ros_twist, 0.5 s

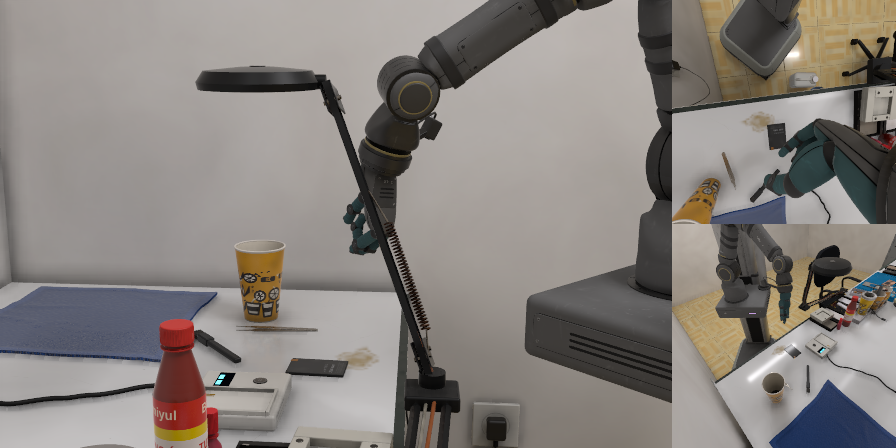R 364 306 937, 84 -7 -54, -51 22 -83, 17, tips 12 19 104, 13 60 105, 5 37 62. Camera -458 1012 1179, 75 -62 -21, -64 -77 0

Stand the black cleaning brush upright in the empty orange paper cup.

twist: {linear: {x: 0.132, y: 0.106, z: -0.071}, angular: {x: 0.81, y: -0.04, z: -0.63}}
gripper: {position: 0.017}
thumb: {thumb_x: 0.000, thumb_y: 0.000, thumb_z: 0.000}
index: {index_x: 0.000, index_y: 0.000, index_z: 0.000}
middle: {middle_x: 0.000, middle_y: 0.000, middle_z: 0.000}
